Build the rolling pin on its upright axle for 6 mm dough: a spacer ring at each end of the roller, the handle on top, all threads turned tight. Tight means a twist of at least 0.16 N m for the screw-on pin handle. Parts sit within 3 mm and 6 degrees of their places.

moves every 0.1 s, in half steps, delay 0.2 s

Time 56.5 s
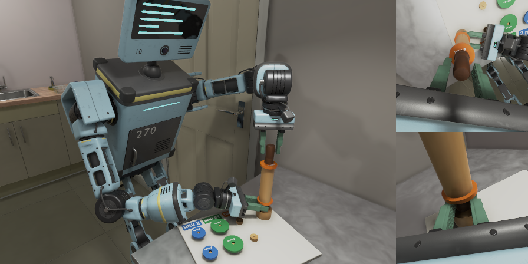C520 R559628418598520503503501400025e429628419 L557579419500600499400500491036e561535496

L500500500500394500500
L500500500501394498500e494484499
L500500500501394498500
L500500500498394499500
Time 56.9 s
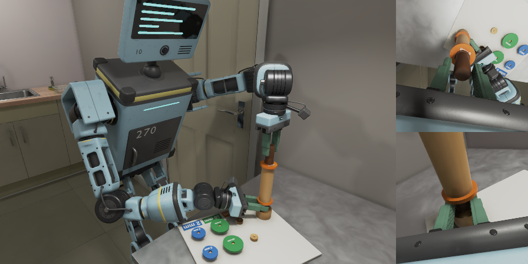C520 R559628418598520503503501400025e429628419 L557579419500600499438499421036e560533496

L500500500498396499500
L500500500500396500500
L500500500500394500500
L500500500500394500500
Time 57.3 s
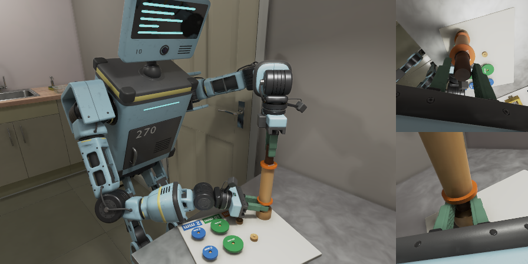C520 R559628418598520503503501400025e429628419 L557578419500600499514499401036e560531496

L500500500498394499500e495482502
L500500500498402499500
L500498500500440500500
hold
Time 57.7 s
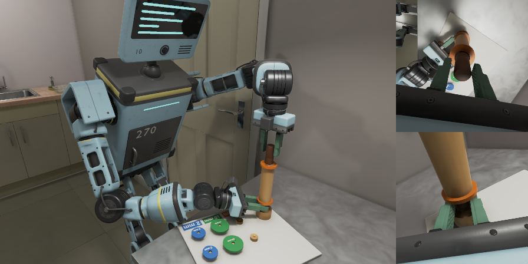C520 R559628418598520503503501400025e429628419 L557579419500600499581499441036e559528496

L500502500500496500500
hold
hold
L500500500502546501486
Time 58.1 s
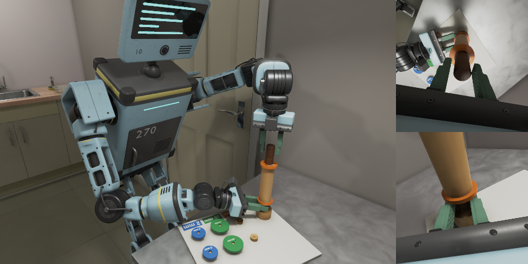C520 R559628418598520503503501400025e429628419 L557579419500600499590499457036e558527496

L500500500502592501500
L500500500500606500500
L500500500500604500500
L500500500500604500500
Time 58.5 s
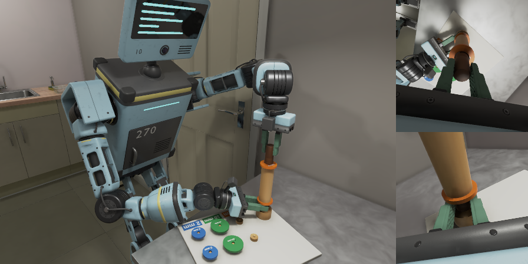C520 R559628418598519503503501400025e429628419 L557579419500600500563499422025e559530496

L500500500502606501500
L500500500502606501500
L500500500502606501500
L499500502502606501500
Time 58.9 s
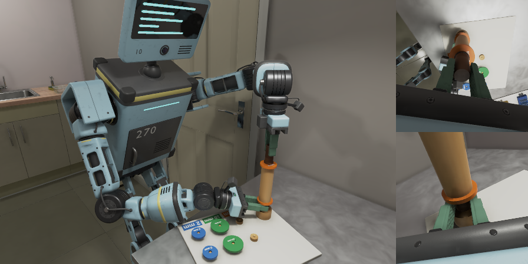C520 R559628418598519503503501400025e429628419 L557579419500600499488499401025e560532496

L499500502502606501500
L499500502502606501500
L500500500502606501500e499504497
L500500500502606501500
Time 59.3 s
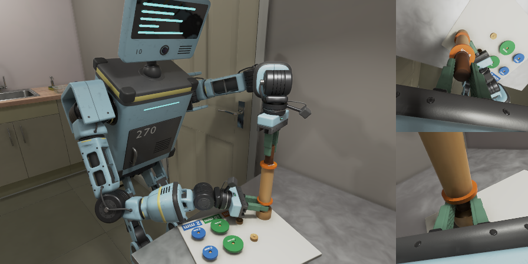C520 R559628418598519503503501400025e429628419 L557579419500600499420500440025e561535496

L499500502502606501500
L499500502503606499500
L499500502503606499500
L502500501502606501500
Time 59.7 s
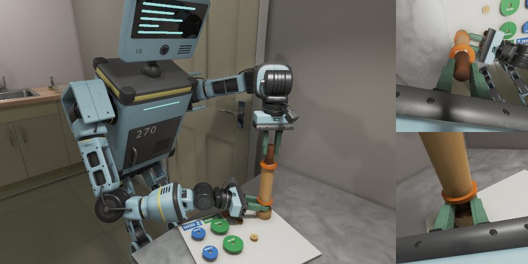C520 R559628418598519503503501400025e429628419 L557579419500600498401500517025e561536495

L502500501502606501500
L500500500501606498500
L500500500501606498500
L500500500501606498500
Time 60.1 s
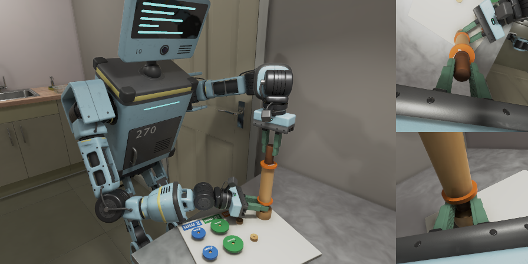C520 R559628418598520503503501400025e429628419 L557579419500600499444501583025e561538495

L500500500500606500500
L500500500500606500500e500498500
L500500500501606498500
L500500500501606498500
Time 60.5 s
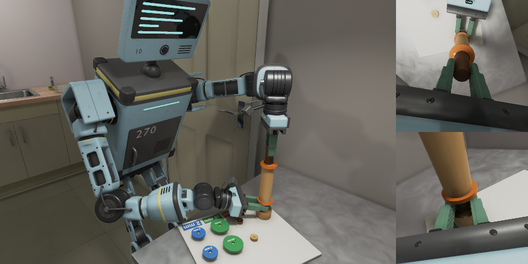C520 R559628418598520503503501400025e429628419 L557579419500600499522501598025e561539495

L500500500500606500500
L500500500500606500500
L500500500500598500500
L500500500501562498500
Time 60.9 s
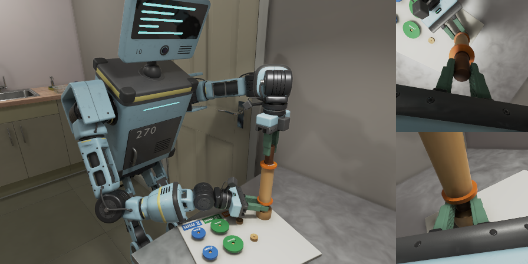C520 R559628418598519503503501400025e429628419 L557579419500600499585501552025e562540495

hold
hold
L500500500500500500500
hold
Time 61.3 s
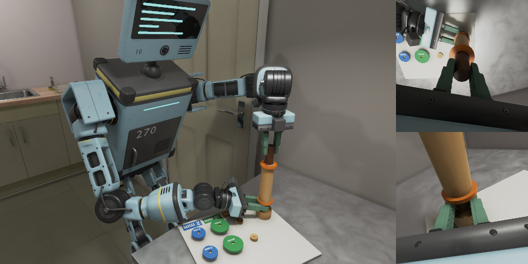C520 R559628418598519503503501400025e429628419 L557579419500600499599500517025e562541494

L500500500500492500511
L500500500500456500500
L500500500501416498500
L500500500501398498500
L500500500498394499500e501492503
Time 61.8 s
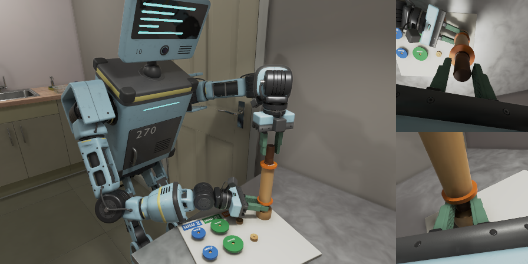C520 R559628418598520503503501400025e429628419 L557579419500600499592500539036e561540494

L500500500498394499500
L500500500500394500500
L500498500498394499500
L500500500498394499500
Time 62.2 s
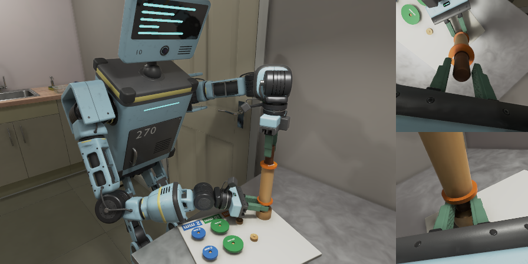C520 R559628418598520503503501400025e429628419 L557579419500600499535500594036e561539495

L500500500500394500500
L500500500500394500500e497486501
L500500500498396499500
L500500500498396499500
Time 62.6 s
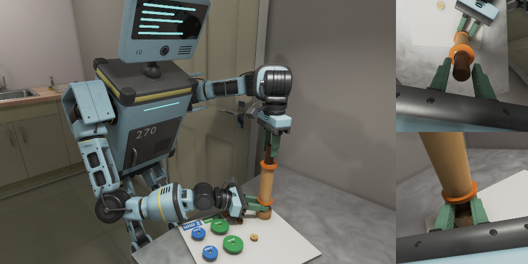C520 R559628418598520503503501400025e429628419 L557579419500600500456500590036e561537495

L500502500500394500500
L500498500500394500500
L500498500498394499500
L500500500498394499500
